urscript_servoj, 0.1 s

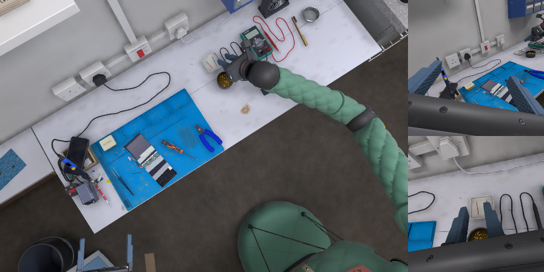R joints 49 27 -39 104 28 -78 -141, 925 -116 872, 75 17 -63, 15 -98 -9, 26. L joints -4 43 37 132 86 -55 139, 603 493 1032, 86 -50 -7, -48 -76 -43, 110. Torso joints 519. Camera 603 171 1804, 13 -8 -99, -54 -84 -1
servoj([0.8508, 0.4763, -0.6820, 1.8147, 0.4830, -1.3699, -2.4677]) # right
rq_move(195) # right
servoj([-0.0725, 0.7586, 0.6462, 2.3001, 1.4959, -0.9558, 2.4254]) # left
rq_move(0) # left
set_torso([0.519])

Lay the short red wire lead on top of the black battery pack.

servoj([0.8938, 0.4206, -0.7422, 1.6969, 0.4642, -1.4047, -2.4861]) # right
servoj([-0.0733, 0.7575, 0.6461, 2.3009, 1.4961, -0.9554, 2.4238]) # left
set_torso([0.520])
